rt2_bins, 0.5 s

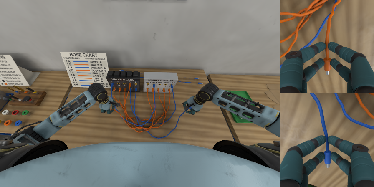R 354 -330 967, 0 -1 -100, 88 47 -1, 2, tips 19 -10 130, 19 9 130, -19 13 131, -19 -11 131. L 354 206 970, 0 2 -100, -97 25 1, 3, tips 19 8 130, 19 -11 130, -19 -12 131, -19 13 131. Base. Head 0 60. Camera 120 -1 1575, 51 0 -86, 0 -100 0

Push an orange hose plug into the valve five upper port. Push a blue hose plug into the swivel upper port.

0 143 178 140 128 129 184 255 128 128 128 128 128 128 128 129 129 128 127 129 144 81 139 128 126 58 255 128 128 128 128 128 128 128 128 128 128 128 128 128 128 128 128 128
